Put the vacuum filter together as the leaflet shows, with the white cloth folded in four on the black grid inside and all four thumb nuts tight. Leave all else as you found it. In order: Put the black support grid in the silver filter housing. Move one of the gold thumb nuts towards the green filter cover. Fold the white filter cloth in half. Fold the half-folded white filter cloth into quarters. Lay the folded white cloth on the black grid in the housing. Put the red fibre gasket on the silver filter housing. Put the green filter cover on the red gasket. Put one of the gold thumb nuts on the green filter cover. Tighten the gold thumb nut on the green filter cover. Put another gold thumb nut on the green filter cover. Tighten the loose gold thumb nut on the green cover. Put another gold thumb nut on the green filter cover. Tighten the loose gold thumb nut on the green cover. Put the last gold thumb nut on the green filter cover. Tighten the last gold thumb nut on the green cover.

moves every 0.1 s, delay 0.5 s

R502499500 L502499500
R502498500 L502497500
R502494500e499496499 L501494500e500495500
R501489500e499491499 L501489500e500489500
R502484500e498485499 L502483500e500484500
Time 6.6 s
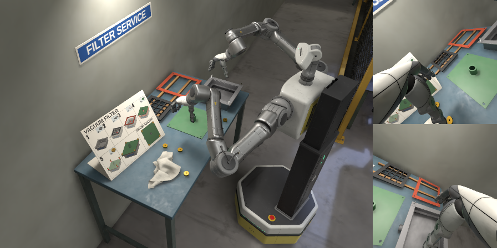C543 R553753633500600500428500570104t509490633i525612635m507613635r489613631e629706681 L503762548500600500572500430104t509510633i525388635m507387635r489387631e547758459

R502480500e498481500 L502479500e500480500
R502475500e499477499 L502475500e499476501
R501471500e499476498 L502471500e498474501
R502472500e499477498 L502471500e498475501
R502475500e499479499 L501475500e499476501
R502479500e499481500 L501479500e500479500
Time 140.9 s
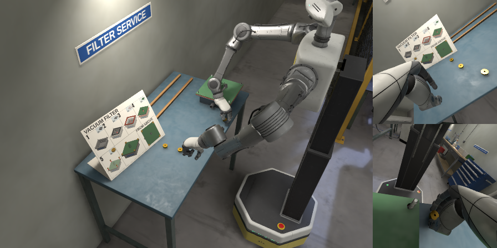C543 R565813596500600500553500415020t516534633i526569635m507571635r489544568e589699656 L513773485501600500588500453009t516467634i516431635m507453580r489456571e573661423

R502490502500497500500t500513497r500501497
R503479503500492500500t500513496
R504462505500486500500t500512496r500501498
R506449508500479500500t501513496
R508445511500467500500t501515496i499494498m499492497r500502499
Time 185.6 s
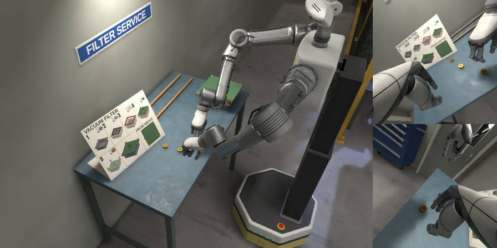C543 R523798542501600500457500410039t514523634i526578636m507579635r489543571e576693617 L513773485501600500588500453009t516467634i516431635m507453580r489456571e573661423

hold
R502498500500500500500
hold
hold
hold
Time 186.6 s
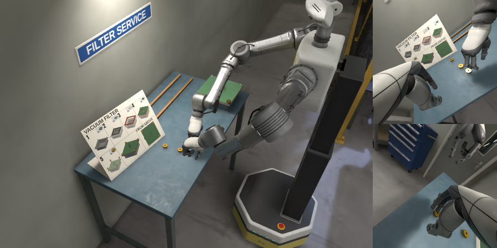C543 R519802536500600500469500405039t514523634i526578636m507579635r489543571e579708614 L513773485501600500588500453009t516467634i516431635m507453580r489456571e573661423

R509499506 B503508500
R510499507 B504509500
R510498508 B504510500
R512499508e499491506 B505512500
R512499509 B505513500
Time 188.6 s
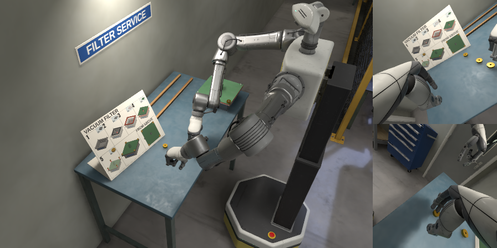C543 R519802536500600500469500405039t514523634i526578636m507579635r489543571e563699621 L494773469501600500588500453009t516467634i516431635m507453580r489456571e555661408

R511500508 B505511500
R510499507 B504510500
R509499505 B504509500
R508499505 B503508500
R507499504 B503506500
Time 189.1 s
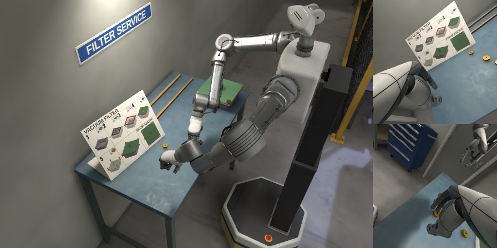C543 R519802536500600500469500405039t514523634i526578636m507579635r489543571e560704625 L487773464501600500588500453009t516467634i516431635m507453580r489456571e547661402

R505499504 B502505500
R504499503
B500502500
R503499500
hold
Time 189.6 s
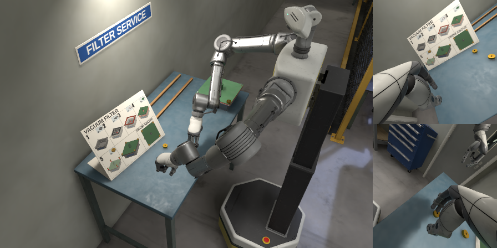C543 R519802535500600500469500405039t514523634i526578636m507579635r489543571e559705627 L484773461501600500588500453009t516467634i516431635m507453580r489456571e544661399

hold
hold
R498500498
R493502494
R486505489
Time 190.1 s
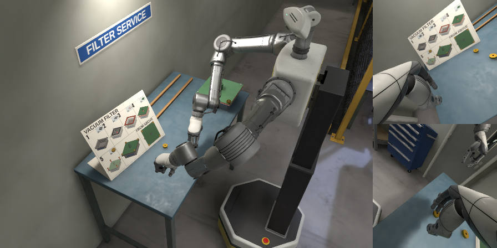C543 R519802535500600500469500405039t514523634i526578636m507579635r489543571e559706627 L483773460500600500588500453009t516467634i516431635m507453580r489456571e543661398

R481507485
R481510485
R485513489500499501500
R493514495
R499514499500500501500
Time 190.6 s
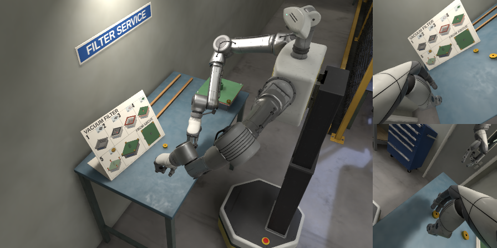C543 R516803533501600500469500405039t514523634i526578636m507579635r489543571e557705622 L483773460500600500588500453009t516467634i516431635m507453580r489456571e543661398

R502512501
R502508501
hold
hold
hold
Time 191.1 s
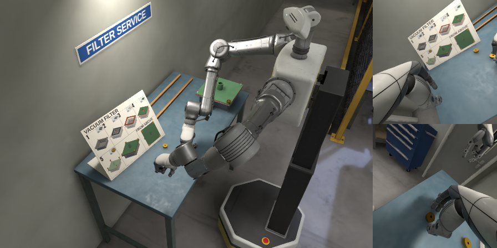C543 R509810528500600500470500405039t514523634i526578636m507579635r489543571e552705611 L483773460501600500588500453009t516467634i516431635m507453580r489456571e543661398

R502499500
Rt500502500i500498500m500498500
Rt501505500i500494500m500495500
Rt501508500i500491500m500492500
Rt502510500i500490500m500490500
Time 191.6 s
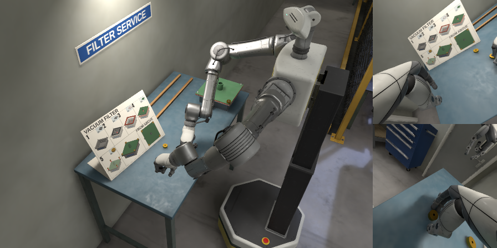C543 R509812528500600500470500405040t514523634i526578636m507579635r489543571e553707610 L483773460501600500588500453009t516467634i516431635m507453580r489456571e543661398

Rt501509500i500494500m500495500
Rt500499500i500499500m500495500
Rt500504499i499496499m500498499
Rt501512496i499492497m499494497r500500497
Rt502521493i498489496m499492496
Rt502522493i498489497m499492497r500500497
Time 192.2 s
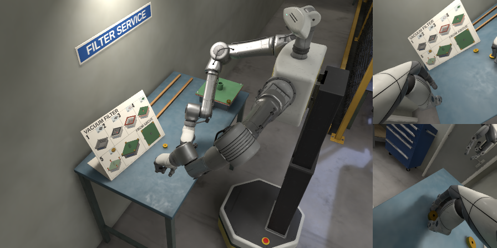C543 R509812528500600500470500405022t515531634i526569636m507569635r489543571e553707610 L483773460501600500588500453009t516467634i516431635m507453580r489456571e543661398

Rt502521494i498489497m500491497r500500497
Rt502520494r500500497
Rt501520493i498488496r500500497
Rt501520493r500501497
Rt501520493r500501497
R502498501t501520493r500501497
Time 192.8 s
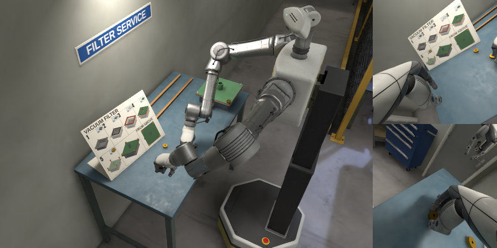C543 R509812528500600500470500405019t516532634i526568636m506568635r489543568e553707610 L483773460501600500588500453009t516467634i516431635m507453580r489456571e543661398

R503493507500498500500t501520494r500501498
R506486515500495500500t501520494r500501498
R509477526500491500500t501520494r500501499
R511469537500488500500t501520493r500501499e481415464
R511464548501486501500t501520493e491426478
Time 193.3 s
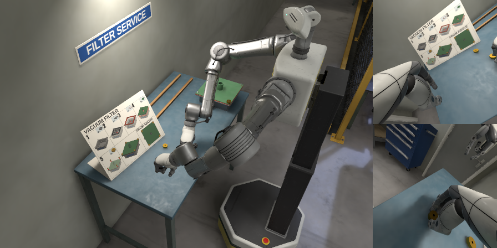C543 R509812528500600500470500405019t516532634i526568636m507567635r489544563e553707610 L483773460501600500588500453009t516467634i516431635m507453580r489456571e543661398

R519467552501484499500t501520493e501449502
R518472557500483498500t501520494e506464515
R518477559500482498500t501520494e509477524
R517480560500481498500t501520494e511483527
R517482560500481498500t501520493e513490531
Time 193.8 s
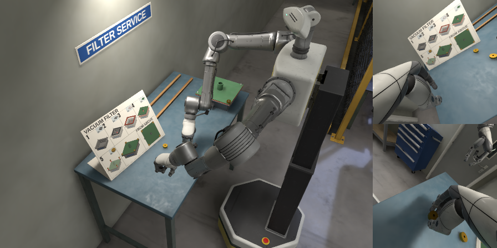C543 R510804538499600500481499402019t516532634i526568636m507567635r489546560e548685605 L483773460501600500588500453009t516467634i516431635m507453580r489456571e543661398

R517481559501481498500t501520493e515493533
R517481560501481498500t501520493e517495534
R517481561500481498500t500520494e517496531
R517482560500481499500t500520494e519501533
R516483560501481499500t500520494e522507536
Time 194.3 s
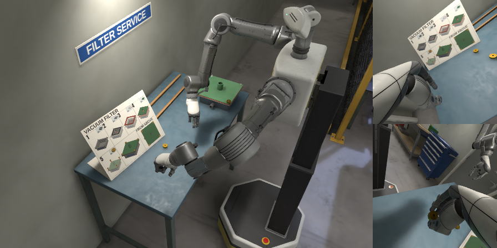C543 R518791565498600500510500401019t516532634i526568636m507567635r489546560e552667617 L483773460501600500588500453009t516467634i516431635m507453580r489456571e543661398

R516485561501481499500t500520494e524513537
R517489562501482498500t500520493e525517535
R517493562501482499500t500520493e525523533
R517497563501482499500t500520493e525527530
R517500563501483499500t500520494e525530527
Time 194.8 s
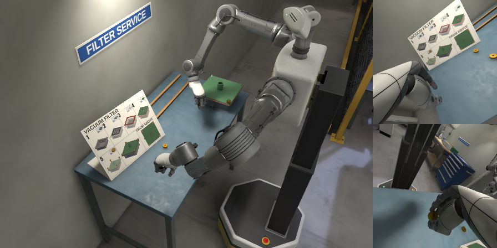C543 R526781595499600499542500409019t516532634i526568636m507567635r489546560e562663635 L483773460501600500588500453009t516467634i516431635m507453580r489456571e543661398

R517502563501483499500t500520494e520527520
R517502563501483499500t500520494e513518512
R517502562501483499500t500520494e508512507
R517501561501483499500t500520493e509512508
R517501562502482500500t500520493e509513507
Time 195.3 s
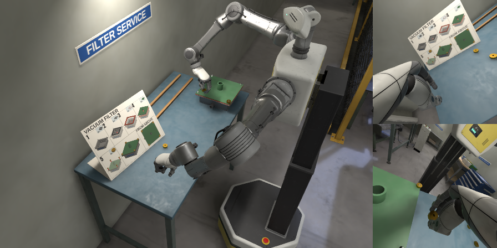C543 R533776626499600499569500428019t516532634i526568636m507567635r489546560e576671654 L483773460501600500588500453009t516467634i516431635m507453580r489456571e543661398

R517502562502482500500t500520493e505511505
R516506556501482499500t500520494e501511499
R513511546501481499500t499520494
R508514528501483500500t499520494
R504514511502488500500t499520494
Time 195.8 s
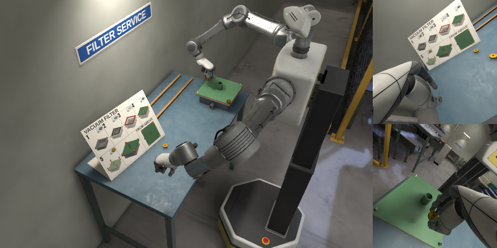C543 R541777660500600499589500454019t516532634i526567636m507567635r489546560e587680663 L483773460501600500588500453009t516467634i516431635m507453580r489456571e543661398

R502509502502494500500t499520493
Rt499520493
R502500500t499520493
Rt499520494
Rt499520494
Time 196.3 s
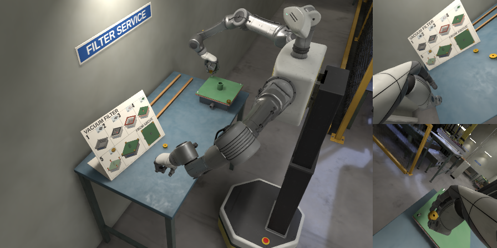C543 R547781682500600499598500480019t516532634i526567636m507567635r489546560e587684664 L483773460501600500588500453009t516467634i516431635m507453580r489456571e543661398

R502500502t499520494
R503502504t499520494
R506504508t499520494e503513502
R507506511t499520493
R508506511t499520493
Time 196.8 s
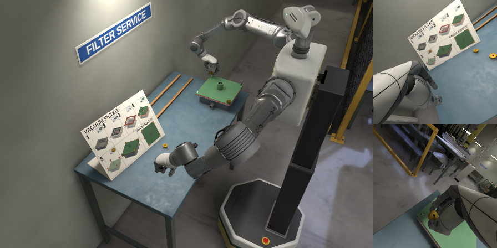C543 R547784682500600500599500486019t516532634i526567636m507567635r489546560e586685663 L483773460501600500588500453009t516467634i516431635m507453580r489456571e543661398

R505504507t499520493
R504502504t499520494
R502500501t498520494
Rt498520494
Rt498520494
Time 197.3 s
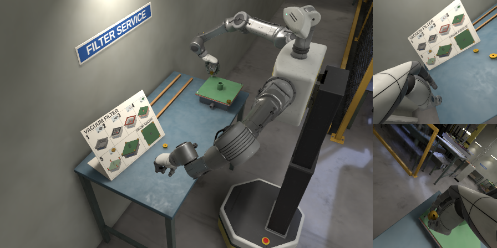C543 R549786686500600500599500486019t516532634i526567636m507567635r489546560e588689664 L483773460501600500588500453009t516467634i516431635m507453580r489456571e543661398

Rt498520493
R501501500t498520493
R501502500t498520493
R502503500t498520494
R502503500t498520494
R502503500t498520494
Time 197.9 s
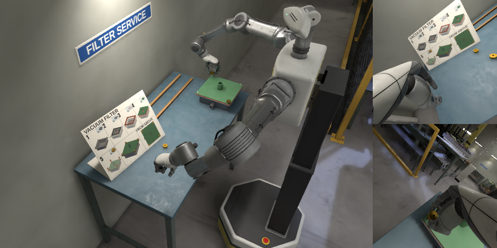C543 R549787687500600500599500486019t516532634i526567636m507567635r489546560e588690664 L483773460501600500588500453009t516467634i516431635m507453580r489456571e543661398

R501503500t498520494
R502503500t498520493
R502503500t498520493
R502502500t498520494
R501502499t498520494
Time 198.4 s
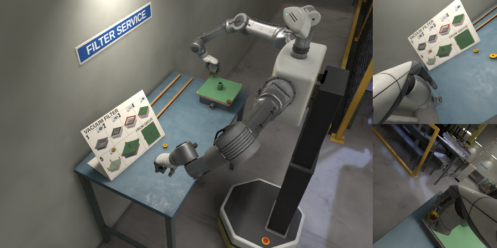C543 R549789687500600500599500486019t516532634i526567636m507567635r489546560e588691664 L483773460501600500588500453009t516467634i516431635m507453580r489456571e543661398

Rt498520494
R501500500t498520493
Rt498520493
Rt497520494
R502499500500499500500t498521493i498487496m500491496
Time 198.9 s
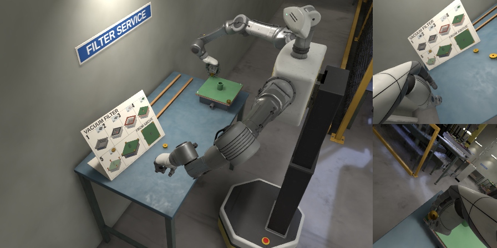C543 R549790687500600500599500486019t516532634i526567636m507567635r489546560e588693663 L483773460501600500588500453009t516467634i516431635m507453580r489456571e543661398

R502499500500492500500t498525491i498485495m500489495
R501499500500483501500t498526491
R501500500500473501500t498526491
R501500500500466500500t498526491m499488495
R501500500500469500500t498526490
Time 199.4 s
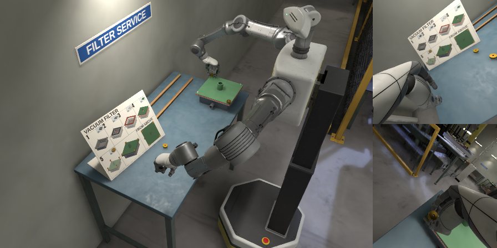C543 R549791687500600500599500486019t516532634i526567636m507567635r489546560e587693663 L483773460501600500588500453009t516467634i516431635m507453580r489456571e543661398

R501500500500477500500t498527490
R500500502500487500500t498526491i497484494m500491496e500500501
R500500503500496500500t498525491m500493497
R500500503500510500500t498524491i497483494
R500500503501523501500t498524491
